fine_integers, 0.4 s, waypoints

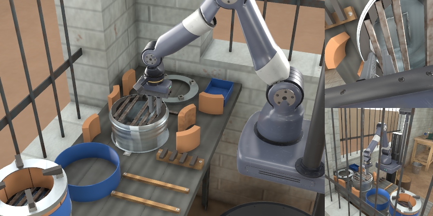R 487 50 131, 0 0 -100, 100 0 0, 15. Base. Camera -24 1280 1073, 30 -76 -57, -93 -35 -2
48747,5020,13100,-22229,-22183,-84,1541,0,0,0

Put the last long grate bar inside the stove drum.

48538,4073,14893,-23109,-21128,-299,1541,-2,1,-2
